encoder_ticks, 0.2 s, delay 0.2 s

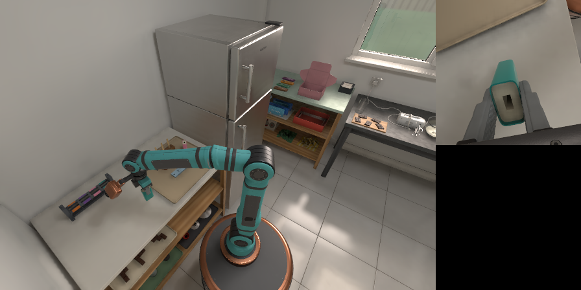R joints -44 -7 109 0 78 -54, 437 360 937, 0 0 -100, -99 -13 0, 27. Base. Camera -299 444 1835, 59 -45 -67, -61 -80 0
1550,1970,3291,2048,2931,1438,27,0,0,2048

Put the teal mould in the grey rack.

1572,2087,3151,2047,2951,1378,24,0,0,2048
